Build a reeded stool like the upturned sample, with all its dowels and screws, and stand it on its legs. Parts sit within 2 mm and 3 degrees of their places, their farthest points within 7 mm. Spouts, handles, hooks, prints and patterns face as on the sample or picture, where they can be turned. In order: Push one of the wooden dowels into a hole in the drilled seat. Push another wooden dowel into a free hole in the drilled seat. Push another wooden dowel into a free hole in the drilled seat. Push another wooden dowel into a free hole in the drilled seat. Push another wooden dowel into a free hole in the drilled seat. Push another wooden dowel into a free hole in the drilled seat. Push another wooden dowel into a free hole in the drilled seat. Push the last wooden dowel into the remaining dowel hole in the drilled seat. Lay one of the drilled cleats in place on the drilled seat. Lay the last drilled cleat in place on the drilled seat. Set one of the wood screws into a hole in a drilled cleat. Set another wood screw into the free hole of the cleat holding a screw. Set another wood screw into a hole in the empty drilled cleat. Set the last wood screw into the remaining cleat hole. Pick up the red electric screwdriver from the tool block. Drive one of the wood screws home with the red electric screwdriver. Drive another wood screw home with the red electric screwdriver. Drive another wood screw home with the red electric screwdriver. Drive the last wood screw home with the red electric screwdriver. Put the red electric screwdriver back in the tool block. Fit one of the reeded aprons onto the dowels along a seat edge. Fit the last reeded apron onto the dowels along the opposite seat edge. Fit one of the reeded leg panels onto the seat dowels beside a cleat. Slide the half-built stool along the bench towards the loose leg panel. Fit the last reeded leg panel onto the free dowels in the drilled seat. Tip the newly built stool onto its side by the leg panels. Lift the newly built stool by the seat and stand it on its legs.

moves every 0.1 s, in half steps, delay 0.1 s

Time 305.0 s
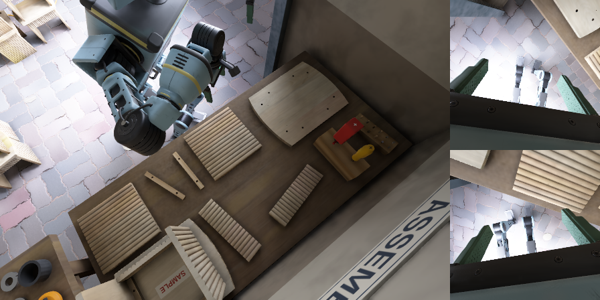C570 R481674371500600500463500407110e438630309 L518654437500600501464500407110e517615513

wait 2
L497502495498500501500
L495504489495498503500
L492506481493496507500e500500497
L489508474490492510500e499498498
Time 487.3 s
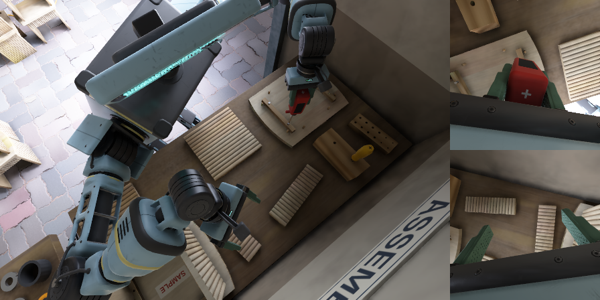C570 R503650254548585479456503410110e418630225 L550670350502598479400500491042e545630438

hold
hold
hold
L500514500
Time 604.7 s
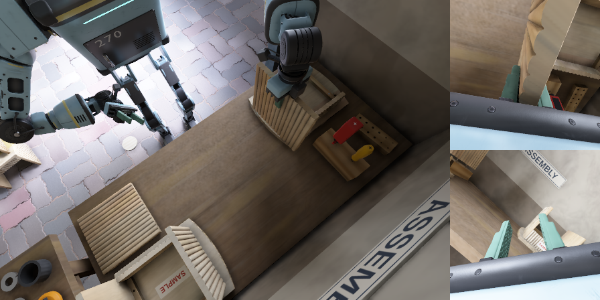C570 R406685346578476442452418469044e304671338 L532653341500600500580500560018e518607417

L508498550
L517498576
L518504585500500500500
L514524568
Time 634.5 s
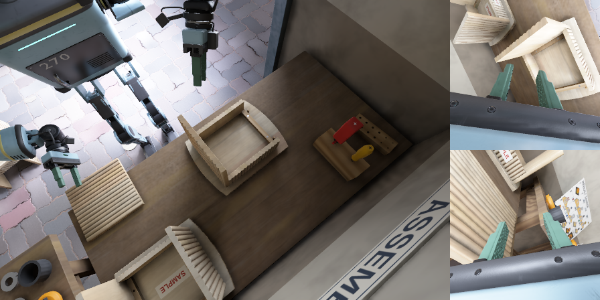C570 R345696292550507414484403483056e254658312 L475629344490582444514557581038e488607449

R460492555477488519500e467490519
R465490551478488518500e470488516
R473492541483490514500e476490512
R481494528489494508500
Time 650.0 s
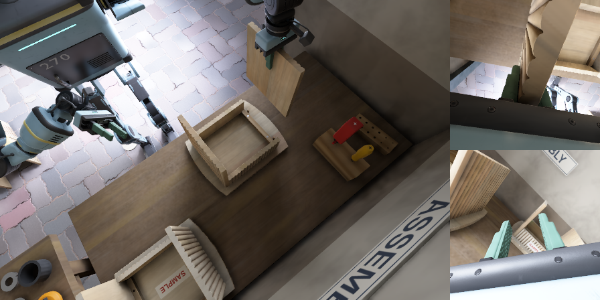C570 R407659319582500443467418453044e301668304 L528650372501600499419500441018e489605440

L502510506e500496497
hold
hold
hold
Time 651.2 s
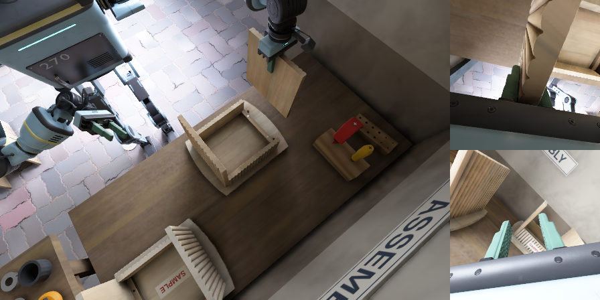C570 R406659319582500443467418453044e301668304 L529653373500600499421500439018e489604438

L482498425
L480504416502498499500
L483522434502498499500
L490542461
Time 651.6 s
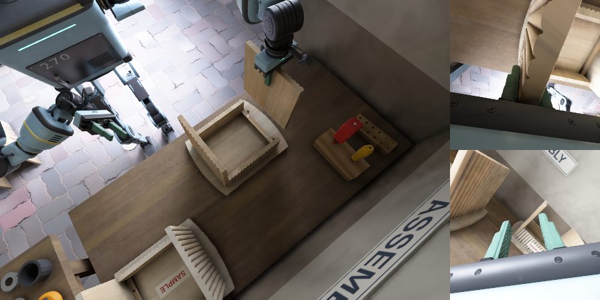C570 R406659319582500442467418453044e301668304 L525655357501600501421501439018e488604424

L494554485
L497554495e502516496
L496542498e502512496
L492528496e500508497
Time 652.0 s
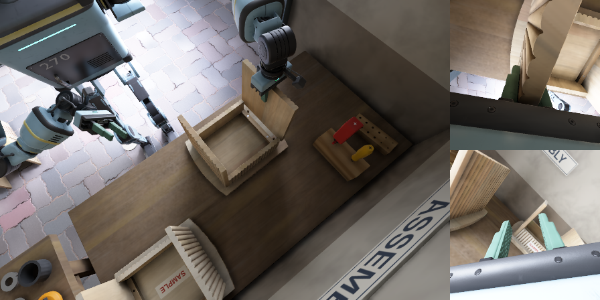C570 R407659319582500443467418453044e301668304 L524667354501600501421501438018e488608422

L492516496e500504497
L496510498e500504497
L497508500e502506499
L499506498e500502500
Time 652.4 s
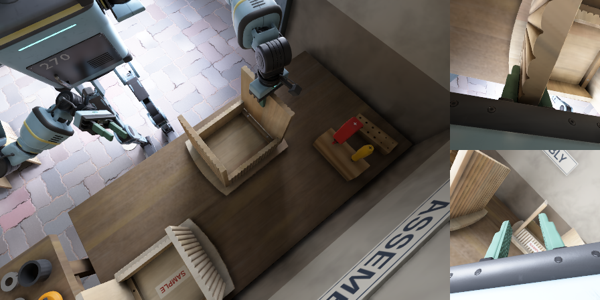C570 R406659319582500443467418453044e301668304 L523671353502600501421502439018e488609422

L497510500
L499506498
L497504500
hold
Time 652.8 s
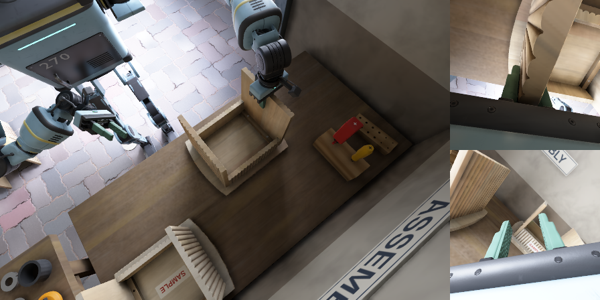C570 R406659319582500443467418453044e301668304 L523673353501600501421502439018e488610421

hold
L497518500500498500510
L497528500500498500506
L497530500
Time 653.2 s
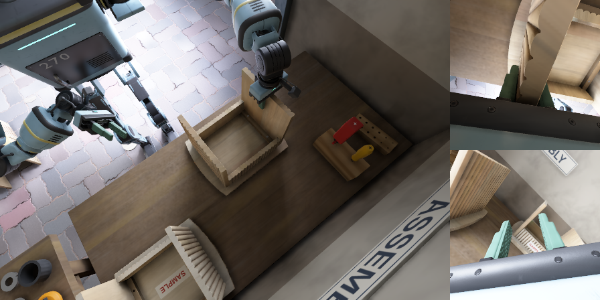C570 R406659319582500442467418453044e301668304 L523676353501600501421502439027e488611421

R500500500 L501520502
L501524502
L501528502
L501530502
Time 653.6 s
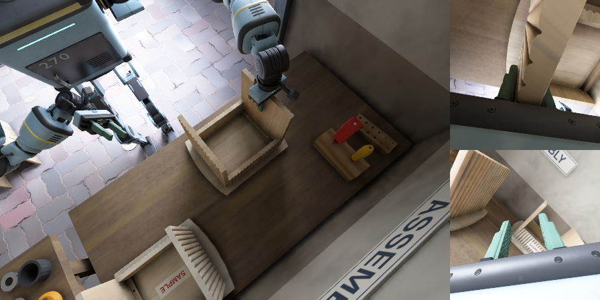C570 R406659319582500443467418453044e301668304 L523678353501600501421501438024e488612421

L501532502
L501532502
hold
hold
L501534502
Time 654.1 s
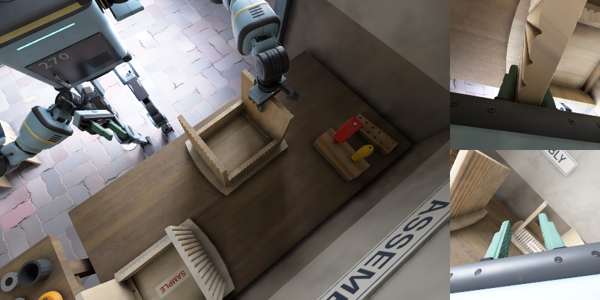C570 R406659319582500443467418453044e301668304 L523678353501600501421501438025e488612420

L501540502
L501542502
L501544502
L501544502
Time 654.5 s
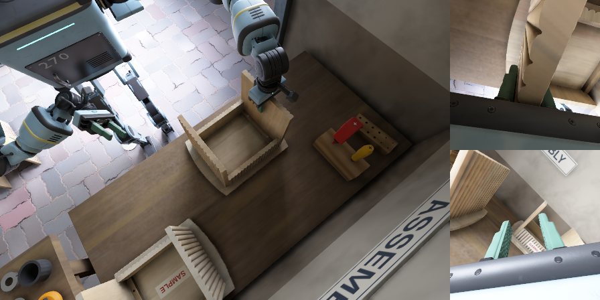C570 R406659319582500443467418453044e301668304 L523679353501600501421501438025e488613420

hold
hold
L501528502500500500510
L500510500
L500488500e501488509
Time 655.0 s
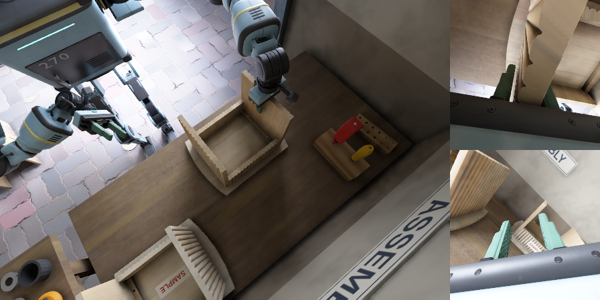C570 R406659319582500442467418453044e301668304 L522679353500600502421501438035e488613420

L499464498e499476508
L500432500
L500418503
L502420503
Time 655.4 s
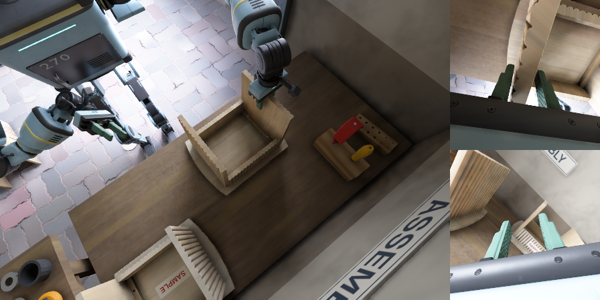C570 R406659319582500442467418453044e301668304 L522667353501600501421501438035e488607422

L503430500
L502448499
L500464500
L501482502
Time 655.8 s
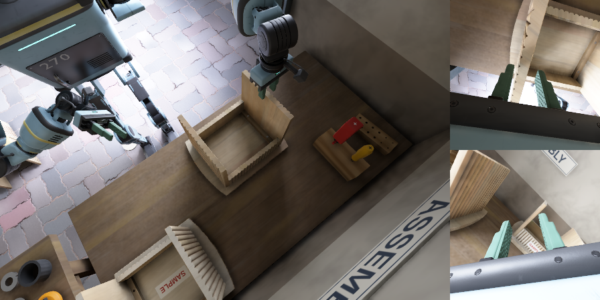C570 R406659319582500443467418453044e301668304 L523654353501600501421501438035e487603421

hold
L500502500
hold
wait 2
L501504502
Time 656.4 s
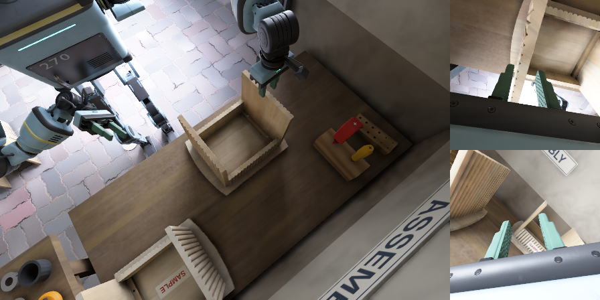C570 R406659319582500443467418453044e301668304 L523654353501600501421501438035e487603421

hold
L500504500
hold
hold
